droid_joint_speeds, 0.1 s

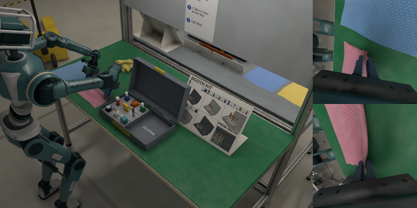R joints 81 17 -106 60 -69 90 -49, 464 -116 824, -47 1 -88, 88 0 -47, 9. L joints 85 13 -115 59 -61 86 -50, 465 105 824, -47 0 -88, 88 1 -47, 12. Torso joints 392. Base. Camera -400 -1443 2094, 54 54 -65, 71 -70 1

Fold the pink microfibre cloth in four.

[0.03, 0.00, 0.01, 0.01, 0.01, 0.03, 0.02, 0.81, 0.01, -0.01, 0.01, -0.02, 0.00, 0.02, -0.01, 0.81, 0.000, 0.000, 0.000, 0.00]
